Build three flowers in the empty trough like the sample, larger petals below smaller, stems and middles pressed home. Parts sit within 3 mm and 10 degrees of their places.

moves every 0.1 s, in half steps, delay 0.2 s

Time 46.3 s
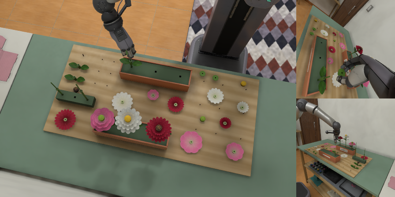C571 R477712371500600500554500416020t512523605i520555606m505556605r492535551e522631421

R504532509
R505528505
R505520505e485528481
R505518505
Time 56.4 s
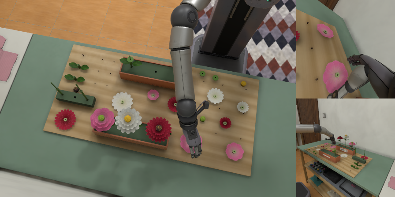C571 R538758295500600501530501405080t513482599i518596600m504597602r490598598e527678387

R506510509
hold
hold
hold
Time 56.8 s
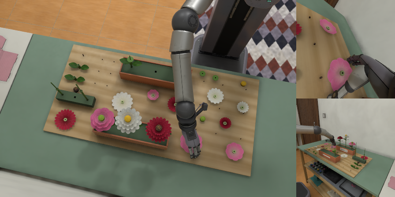C571 R538763295500600501530501405080t513482599i518596600m504597602r490598598e528683386

Rt500503502i500496502m500495502r500497502
Rt500504503i500495503m500495503r500496503
Ri500495503m500495503r500496503
Rt500504502i500495503m500494502r500495503
Rt500507503i500495503m500493502r500494502
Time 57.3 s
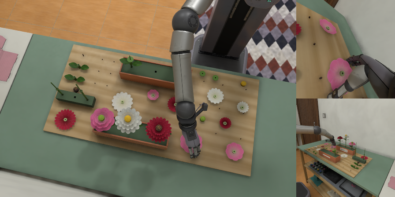C571 R538763295500600501530501405080t512485601i518593602m504594603r490595600e528683386

Ri500495502r500494501
Ri500496501m500494501r499495500
Rt500499500i500502500m500494501r499495500
Rr500495500
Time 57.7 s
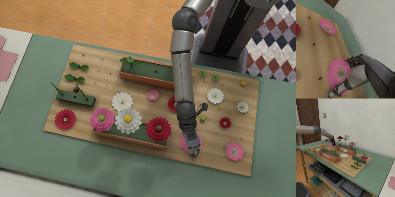C571 R538762295500600500530500405080t512489603i518588605m503592604r490588602e528683386

Ri500502499r500495500
Rt500501500m500501500r500498500
Rt500506502i500499500m500499500r500503500
Rt500507502i500498501r500504500
